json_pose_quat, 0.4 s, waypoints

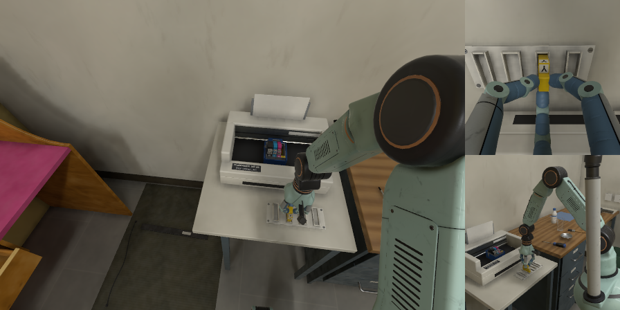R 392 55 58, 0 -1 -100, 50 86 0, 13, tips 0 -12 147, 14 9 147, -12 7 147. Base. Camera 49 220 751, 62 8 -78, 13 -99 0
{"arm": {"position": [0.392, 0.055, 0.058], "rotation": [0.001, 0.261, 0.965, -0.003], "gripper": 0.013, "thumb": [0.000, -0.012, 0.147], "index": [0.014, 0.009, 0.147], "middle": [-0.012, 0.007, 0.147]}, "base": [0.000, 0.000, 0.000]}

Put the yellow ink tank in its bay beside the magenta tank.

{"arm": {"position": [0.398, 0.055, 0.101], "gripper": 0.000, "thumb": [0.000, -0.005, 0.143], "index": [0.005, 0.003, 0.143], "middle": [-0.005, 0.003, 0.142]}}
